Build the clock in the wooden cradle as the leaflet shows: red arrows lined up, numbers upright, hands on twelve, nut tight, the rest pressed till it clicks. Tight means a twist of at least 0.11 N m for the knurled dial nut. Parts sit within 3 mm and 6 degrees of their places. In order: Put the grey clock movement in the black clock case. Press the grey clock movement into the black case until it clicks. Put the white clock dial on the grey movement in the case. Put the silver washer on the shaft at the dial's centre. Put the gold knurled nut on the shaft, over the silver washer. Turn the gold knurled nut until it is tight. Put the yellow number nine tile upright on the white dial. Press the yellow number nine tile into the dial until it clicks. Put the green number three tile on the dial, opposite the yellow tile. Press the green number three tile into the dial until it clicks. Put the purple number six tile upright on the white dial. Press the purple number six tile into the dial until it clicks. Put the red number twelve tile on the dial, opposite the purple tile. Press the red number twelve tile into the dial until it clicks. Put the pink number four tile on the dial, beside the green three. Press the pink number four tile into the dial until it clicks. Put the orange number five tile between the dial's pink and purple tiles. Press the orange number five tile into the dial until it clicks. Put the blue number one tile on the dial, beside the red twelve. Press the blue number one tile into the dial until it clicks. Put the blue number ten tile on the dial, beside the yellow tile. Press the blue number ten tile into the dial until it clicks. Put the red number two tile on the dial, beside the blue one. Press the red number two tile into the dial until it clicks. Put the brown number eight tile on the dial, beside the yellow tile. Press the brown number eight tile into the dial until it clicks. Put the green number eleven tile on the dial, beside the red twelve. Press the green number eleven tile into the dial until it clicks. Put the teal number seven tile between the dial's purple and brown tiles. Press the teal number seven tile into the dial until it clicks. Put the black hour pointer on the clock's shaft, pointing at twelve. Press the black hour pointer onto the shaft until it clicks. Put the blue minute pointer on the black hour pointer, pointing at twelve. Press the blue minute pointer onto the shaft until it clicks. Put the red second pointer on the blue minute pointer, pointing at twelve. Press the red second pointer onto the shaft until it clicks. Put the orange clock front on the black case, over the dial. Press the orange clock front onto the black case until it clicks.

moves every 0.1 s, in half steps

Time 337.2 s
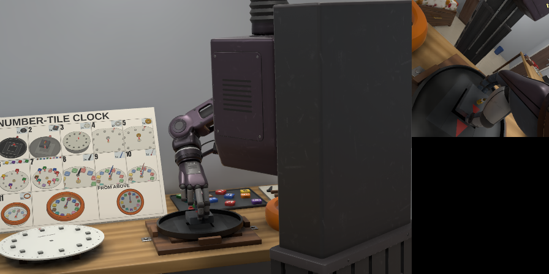C510 R491607634500600499519499402049t513508604i520570605m505570605r491535547l482535543e540531648

R500520500
R501512498
R499506497500500500500
R499500497
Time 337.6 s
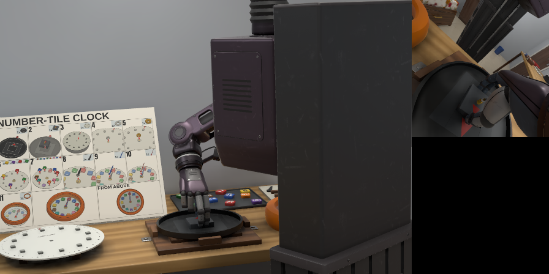C510 R492610635500600499520499402049t513508604i520570605m505570605r491535547l482535543e540533647

hold
hold
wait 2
R503498499
hold
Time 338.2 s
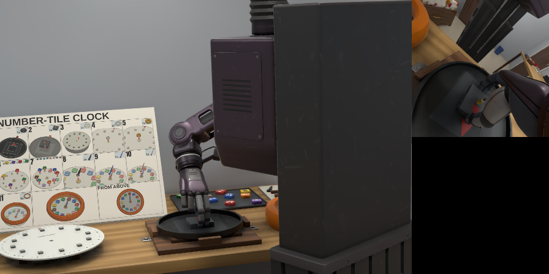C510 R492610635500600499520499402049t513508604i520570605m505570605r491535547l482535543e540533647

hold
R499500497
hold
hold
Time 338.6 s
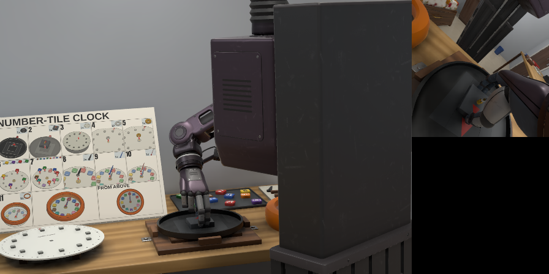C510 R492610635500600499520499402049t513508604i520570605m505570605r491535547l482535543e540533647

Rt501524496i499487498m499488498
Rt499500500i500499500m500499500
Rt500498500i500502500m500502500
Rt500497500i500504500m500504500
Rt501490499i500511500m500510500r500500501l500500501
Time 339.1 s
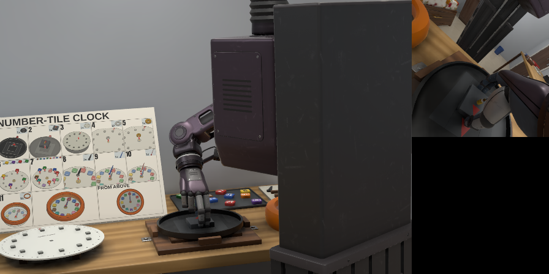C510 R492610635500600499520499402055t512504604i520572605m505573605r491535547l482535543e540533647

Rt501492499m500509500r500500503l500499503
Rt500497500i500503500m500503500r500499503
Rt500502501i500497500m500498500r500499505l501498503
Rt500504501l501499503
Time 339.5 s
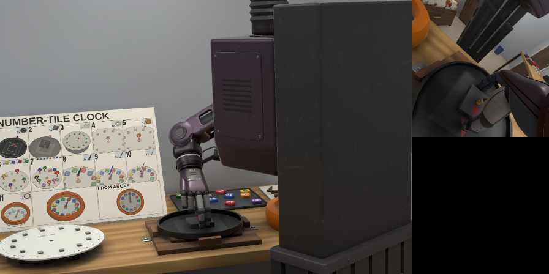C510 R492610635500600499520499402068t513498604i520579606m505579605r491534551l482533546e540533647

Rr500500504l501499502
Rr500500502
Rr500500502l500500502
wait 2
R500492500
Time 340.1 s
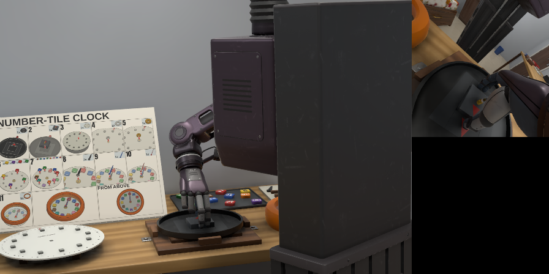C510 R492610635500600499520499402064t513501605i520577606m505578606r491534556l482533550e540533647

R499486502
R499482502497498501500
R497484501
R497490501
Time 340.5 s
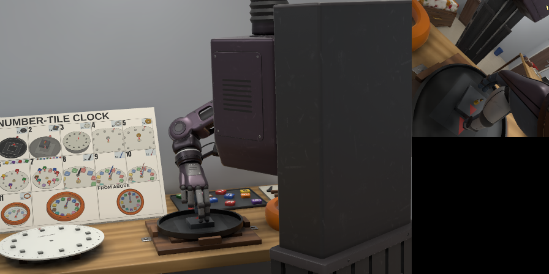C510 R491607636499600497520498402064t513501605i520577606m505578606r491534556l482533550e540532648

hold
hold
R499498497t500505500i500495500m500494500
Rt500511500i500489500m500488500
Rt500511500i500489500m500488500
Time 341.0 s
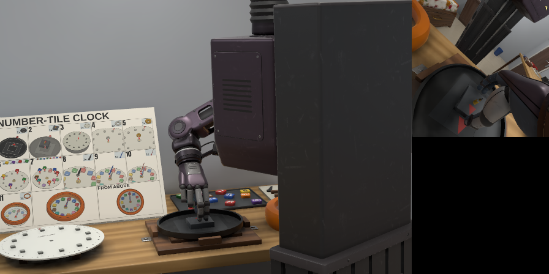C510 R491606636499600497520498402049t513508605i520570606m505569606r491534556l482533550e540532648

Rt500510500i500489500m500490500
Rt500503500i500495500
Rt500503500i500496500
Rt500503500
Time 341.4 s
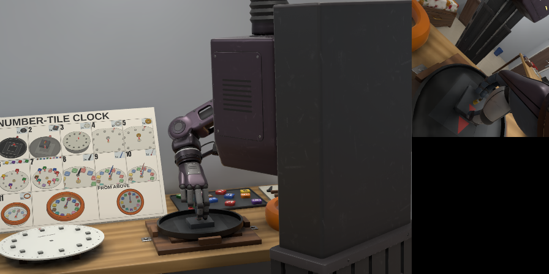C510 R491606636499600497520498402035t513514605i520562606m505562606r491534556l482533550e540532648

Rt500510498i500494499m500494498r500500499l500500499
R501500498t500502500i500500499m500499500r500499500l501500500
R499510497i500501500m500501500
R499520497503500499500e489504498
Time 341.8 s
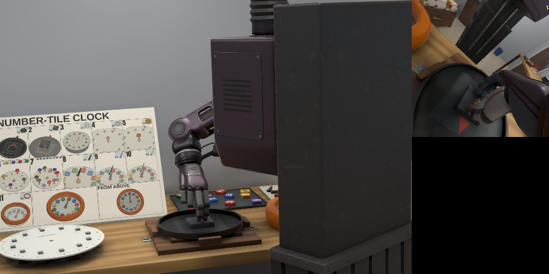C510 R491608636499600497520498402030t513518605i520561605m505561605r491533556l482533550e540533648

R499524497
R501530498t499499500r500501500
R501532498i500501500
hold
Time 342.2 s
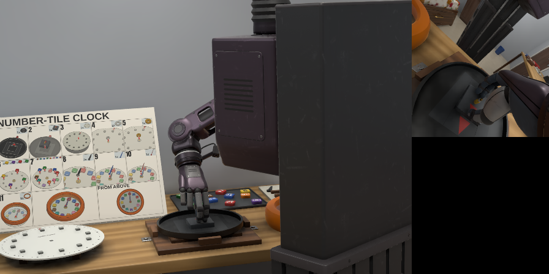C510 R491608635499600500520500402031t513517604i520560605m505561605r492534556l483533550e539532647

Ri500502501
hold
Rt499504500i500499500m500498500
R502524501t500512498i500495499m500494499r500500497l500500498
R502512501t501519496i499492499m500491498
R502490501t501518496m500493498
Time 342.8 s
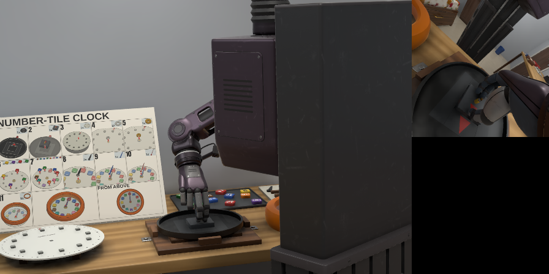C510 R491608636499600500520500402025t513520603i520559604m505556604r492534554l482533549e539532648

R501462498t501513497i500495499m500499499r500500498l501500498e507468504
R499442497t499487503i501507501m500508502r500500502l500500502e508450505
R499450494r500500502l500500502e505460503
R500470496
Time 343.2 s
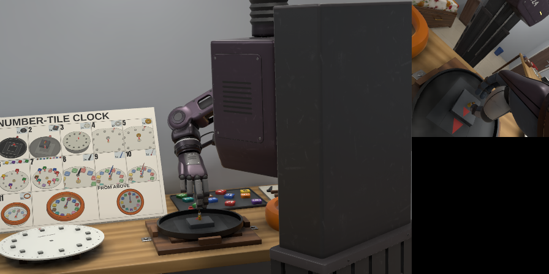C510 R491601636499600499520499402019t513526603i520558605m505558604r492534554l482533548e540525648

Rr500500501
Rm500501500
hold
R499498497
hold
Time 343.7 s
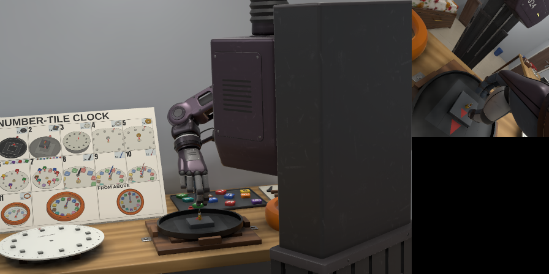C510 R491598636500600498520499402032t513517604i520562605m505562605r492534555l482533550e541524648

R499498497497500501500
R499500497
R499500497500500500500
R499500497
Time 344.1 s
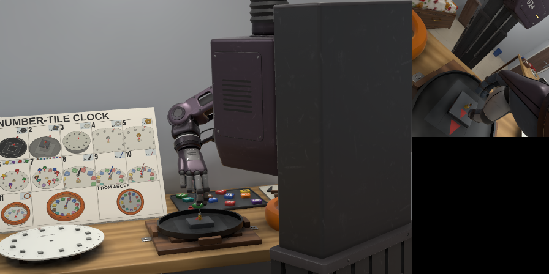C510 R491598635499600497520498402032t513517604i520562605m505562605r492534555l482533550e541525648

hold
B500501498
B499504490
B498509477
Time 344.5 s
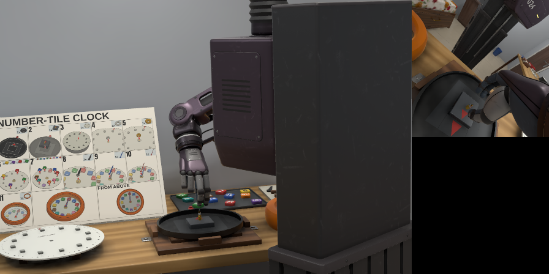C510 R492598636499600497520498402032t513517604i520562605m505562605r492534555l482533550e541525648

B497515462
B497521449
B497525438
B496528430
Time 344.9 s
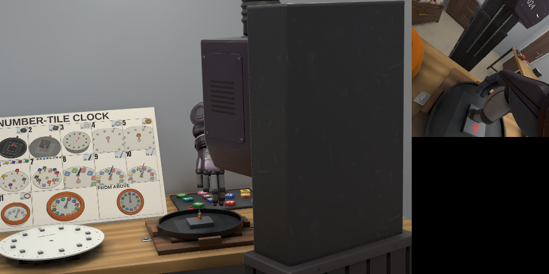C510 R502598634499600498506498400032t513517604i520562605m505562605r492534555l482533550e552525640

B496530425
B496530424
B496530426
B496527432
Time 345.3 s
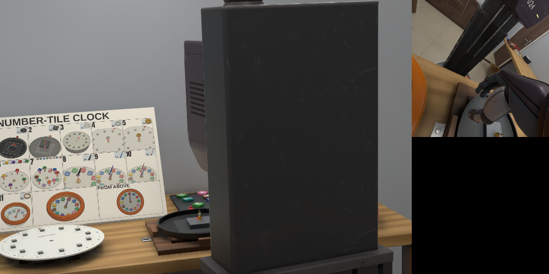C510 R518598628499600498481498402032t513517604i520562605m505562605r492534555l482533550e567525624

B497524440
B497519451
B498514465
B499508479
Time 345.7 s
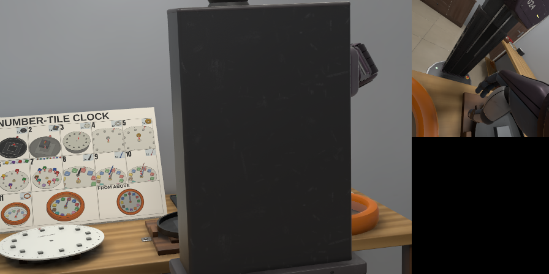C510 R525598624498600498469498405032t513517604i520562605m505562605r492534555l482533550e574525611

hold
hold
hold
hold
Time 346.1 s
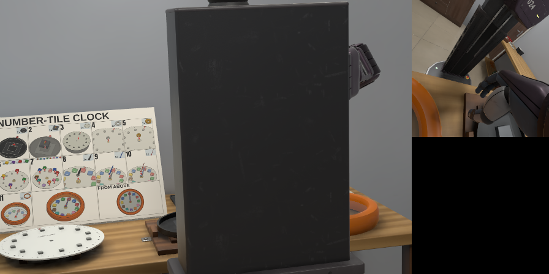C510 R526598624498600498468498405032t513517604i520562605m505562605r492534555l482533550e575525610

hold
R489494495503494499500t500505500i500496500m500495500
R476490492508488498500
R453486485515478495500i500495500
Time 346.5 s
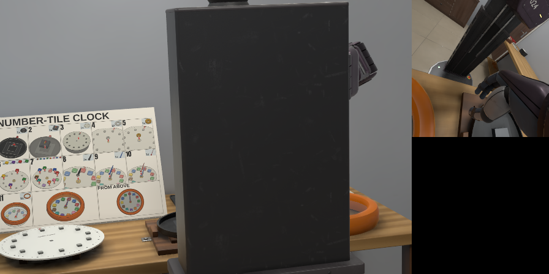C510 R523597623499600502474501404024t513521604i520558605m505557605r492534555l482533550e574524611

R432484476522466495500t500506499
R412486471528456496500t502519494i499491498m500491497r500500498l500500499e425472521
R399490469532448499500t500507498i499497499m500497499r500500499l500501500e410468519
R394496466535446501500t499495502i500501501m500501501r500500501l500500501e399470514
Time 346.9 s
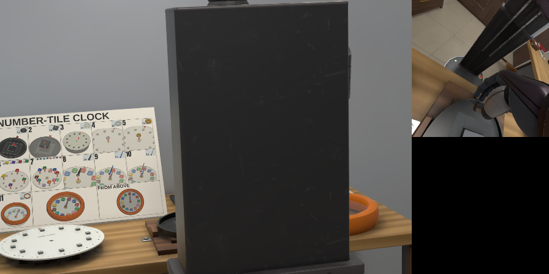C510 R507595619499598519501519402005t514534601i519552604m505552603r492534554l482533549e559518615

R392500465535446505500t499489503e396478508
R394498466534446510500
R394500466533446511500i500501500
R395502467531446515500
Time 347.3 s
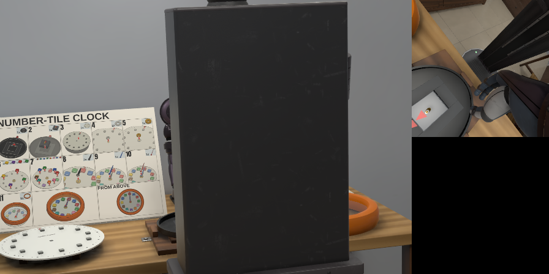C510 R485595614483590539536543417020t513523604i520556606m505556605r492534556l482533550e539514615

R397502468530446516500e415490485
R397502468529444521500e422492482
R398502471527446524500e437512484
R398510471523444527500e460550492
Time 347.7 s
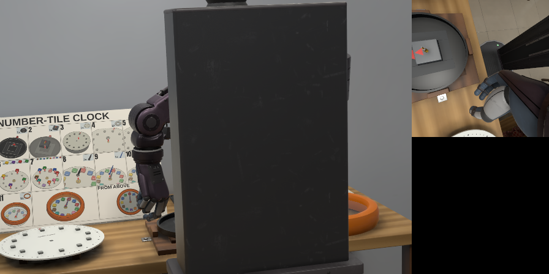C510 R463595608455577544556563446020t513523604i520556605m505556605r492534556l482533550e523514612

R403518474520446529500
R418530479516452527500
R435536483513458525500e503598495
R457534490510470518500e518602497
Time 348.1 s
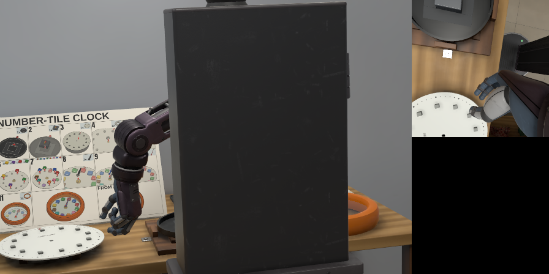C510 R442601602426560530556580477021t513523604i520556605m505556605r492534556l482533550e518528610

R479526496504482512500e518566497
R491512499503492507500e504522498
hold
R501502498
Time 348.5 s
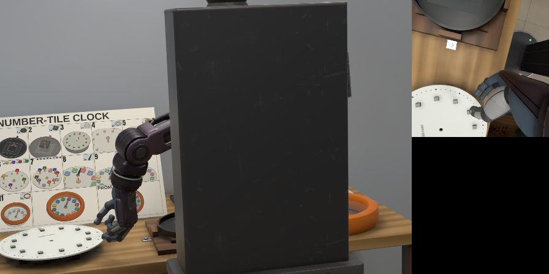C510 R440603602422557527554582482021t513523604i520556605m505556605r492534556l482533550e520537610

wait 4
R500500500
hold
R500500500
hold
hold
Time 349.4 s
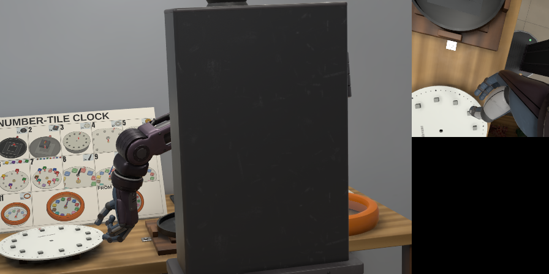C510 R441603602422557527554582482021t513523604i520556605m505556605r492534556l482533550e520537610

R500512500e507522497
R501526503500498500500e507542493
R497538505e507554488
R490542508498498499500e501554484
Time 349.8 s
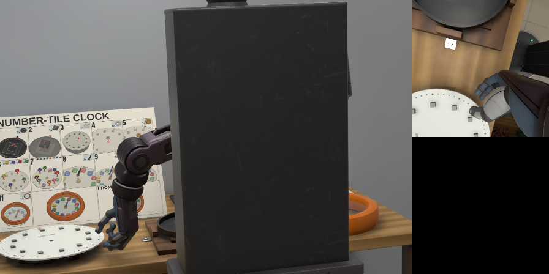C510 R440609603422557526554582482021t513523604i520556605m505556605r492534556l482533550e521544609

R480528509e491546480
R471512508e484534480
R470502507e480522483
R475500506e482516487
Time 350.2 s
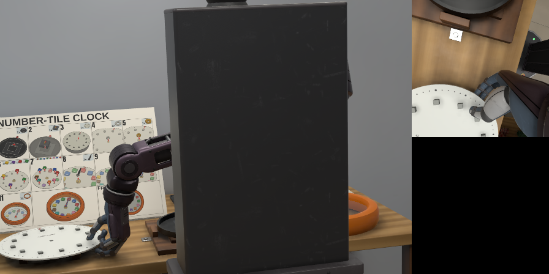C510 R435612605422558525555582482021t513523604i520556605m505556605r492534556l482533550e519551605

R485498505e489510491
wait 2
R499500497
hold
Rt500505500i500494500m500495500
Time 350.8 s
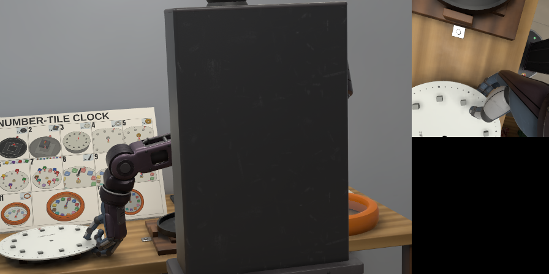C510 R434612606422557525554582482020t513523604i520556606m505556605r492534556l482533550e517552604

hold
Ri500494500m500494500
Rt500504500i500494500m500494500
Rt500503500i500494500m500494500
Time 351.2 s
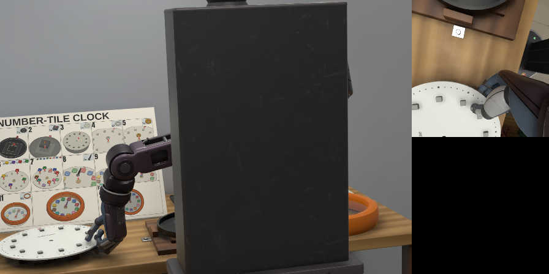C510 R434612606422557525554582482009t513528604i520550606m505549606r492534556l482533550e517552604

Rt500504500i500499499m500494499
Rt500504500i500501499m500495499
Rt501510497i499493498m500496498r500500499l500500499
Rt503528485i497483493m499486491r500500498l501500498
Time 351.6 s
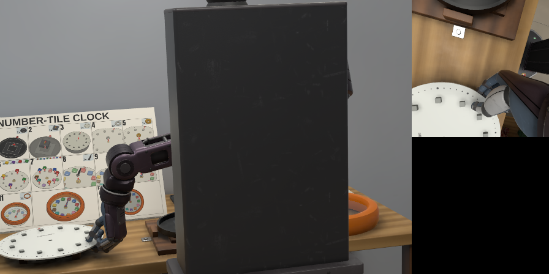C510 R434612606422557525554582482001t513532604i520546605m505545606r492534555l482533550e517552604

Rt507540470i494475487m498478484r500500497
R501498498501500503500t508542466i494475485m498477482l501500498
R501496498503500507500i494475485m499476482r500500498l501500498e512510500
R501492498505500515500t508539469r500500498e526524500
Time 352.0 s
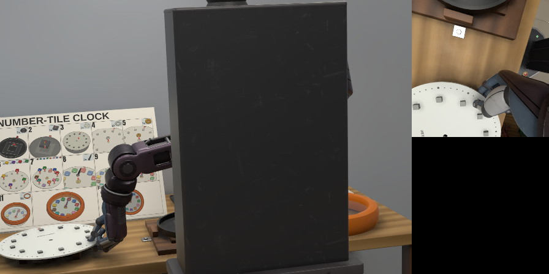C510 R434611606420554526551584483000t513535602i520544605m505544605r492534552l483533547e519553604

R501488498508500524500r500500498l500500498e539532498
R503482499513500536500r500500498l500500498
R502478497516500546500
R502474497517500548500r500500498l500500498
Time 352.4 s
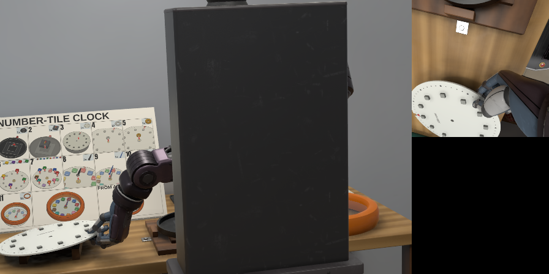C510 R434607606409528530526596491000t513534603i520543604m505543604r492533550l482533545e528560603

R502472497516500543500
R501466498510500532500t508540467i494477486m498479484r500501498l500501498
R499458497506500520500
R509452501504502512500t507542466i494479487m498480486
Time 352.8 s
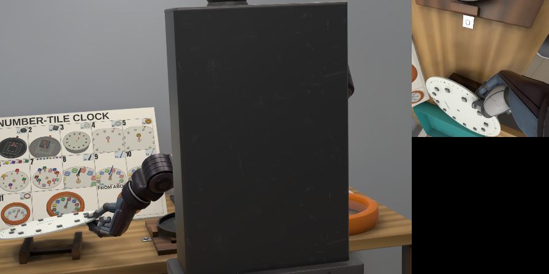C510 R434598606405507531507600498000t514533603i519542604m505542603r492534548l482534543e536565602

R527448505503504507500
R550452510502506504500m498481486r499501499l500501500
R570464513502506501500
R583478514500508500500
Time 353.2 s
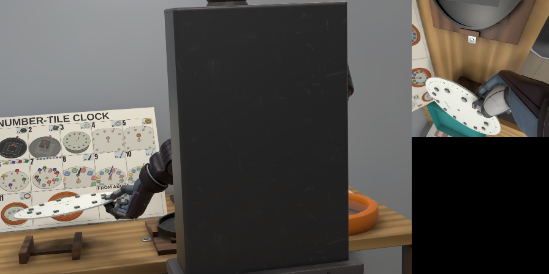C510 R444590608406505535505600498000t513533603i520542604m505542603r491535547l482534543e546562605

R589490516499508502500e589498494
R591498517501508503500
R591500517502508501500
R589498516502508501500
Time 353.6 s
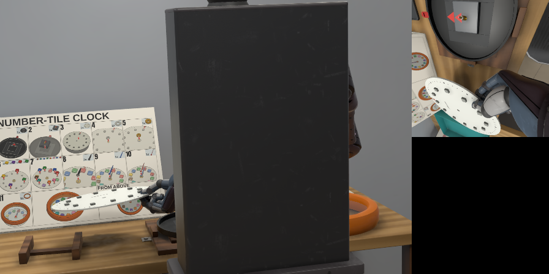C510 R465589612409505541504600498000t513533603i520542604m505542603r491535547l482535543e564560603

R589500516502510501500
R589500516502510501500
R588500518500508500500
R588500518499508502500
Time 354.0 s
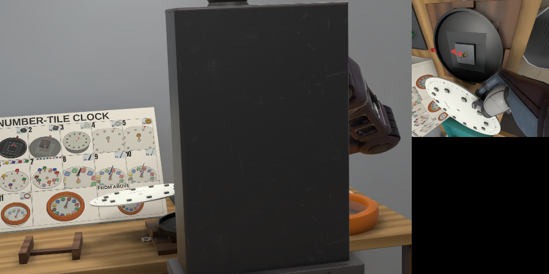C510 R484589616412505546504600498000t513533603i520542604m505542603r491535547l482535543e583556598

R588500518501508503500
R589506516502508501500
R588514515502508501500m498481487r500501499l500501499
R580524515502508501500
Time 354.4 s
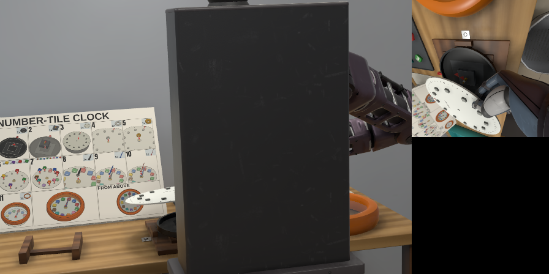C510 R500590619414504551503600498000t513533603i520542604m505542603r491535547l482535543e599549588

R567532514502508501500
R549532509500506500500
R527524505500504500500
R513514501
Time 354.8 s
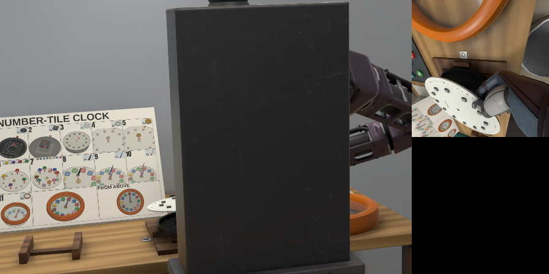C510 R511596621416503554503600498000t513533603i520542604m505542604r491536547l481536542e605547582

R504506500
hold
hold
hold
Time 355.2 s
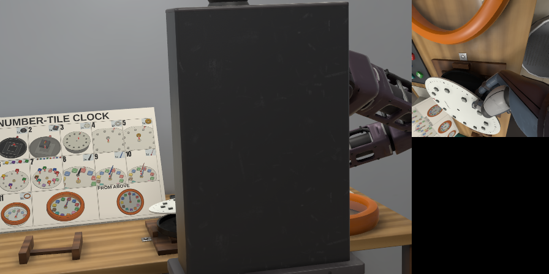C510 R512597622416504555503600498000t513533603i520542604m505542604r491536547l481536542e606547581

hold
hold
R496498500t507542466i494478486m498482488
hold
hold
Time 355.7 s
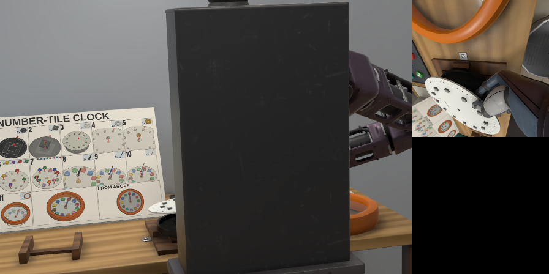C510 R512597622416504555503600498000t513533603i519542604m505542604r491536547l481536542e605548581

R498498499
hold
hold
R498508499503502502500
R498520499506502501500
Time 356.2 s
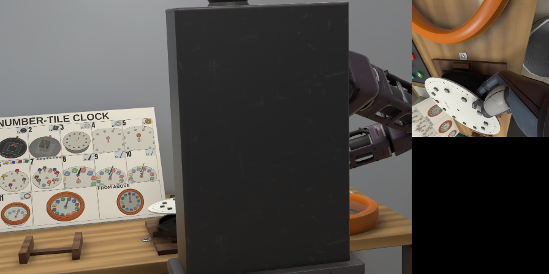C510 R512598622417502555502600499000t513533603i519542604m505542604r491536547l481536542e605548581

R498530499507500500500
R500534500507500500500
R500530500
R498520499
